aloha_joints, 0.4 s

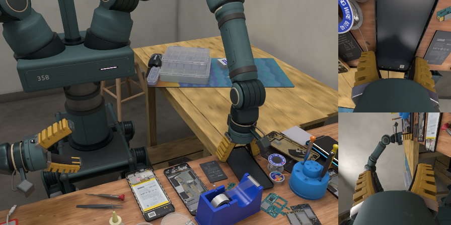R joints 47 82 52 85 14 54 -32, 581 -57 145, 0 100 0, 0 0 -100, 75. L joints 25 61 4 76 -35 41 -1, 609 365 13, 0 0 -100, -8 -100 0, 67. Torso joints 108. Camera 1128 -37 566, -78 29 -55, 35 94 0
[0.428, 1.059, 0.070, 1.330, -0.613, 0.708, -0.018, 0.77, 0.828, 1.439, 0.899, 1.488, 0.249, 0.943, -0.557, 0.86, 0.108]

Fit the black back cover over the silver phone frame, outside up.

[0.420, 1.010, 0.076, 1.358, -0.603, 0.730, -0.021, 0.71, 0.828, 1.439, 0.899, 1.488, 0.249, 0.943, -0.557, 0.85, 0.108]
